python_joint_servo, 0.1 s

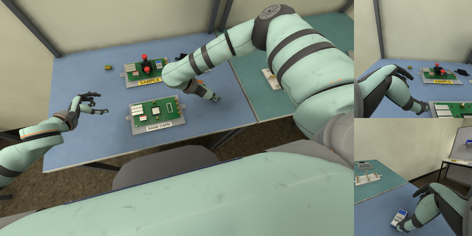R joints 81 33 -107 94 138 -135 -64, 377 -245 82, 32 -59 -74, -88 -48 0, 47, tips 13 -2 105, 13 79 105, 5 37 63. L joints 6 63 -34 130 23 -42 119, 400 184 130, 23 -73 -65, -95 -31 0, 42, tips 13 -2 104, 13 -77 105, 5 -36 62. Torso joints 304. Base. Head -14 63. Camera 86 -13 609, 37 -11 -92, -24 -97 2
right.servo_j([1.406, 0.581, -1.874, 1.633, 2.407, -2.356, -1.112])
right.gripper.move(0.047)
right.move_thumb(0.013, -0.002, 0.105)
right.move_index(0.013, 0.079, 0.105)
right.move_middle(0.005, 0.037, 0.063)
left.servo_j([0.113, 1.095, -0.592, 2.271, 0.408, -0.736, 2.075])
left.gripper.move(0.042)
left.move_thumb(0.013, -0.002, 0.104)
left.move_index(0.013, -0.077, 0.105)
left.move_middle(0.005, -0.036, 0.062)
torso.move(0.304)
base.move(0.000, 0.000, 0.000)
head.move(-0.241, 1.108)

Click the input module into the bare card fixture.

right.servo_j([1.318, 0.584, -1.848, 1.552, 2.297, -2.351, -1.179])
right.gripper.move(0.042)
right.move_thumb(0.013, 0.003, 0.105)
right.move_index(0.013, 0.075, 0.105)
left.move_thumb(0.013, -0.001, 0.104)
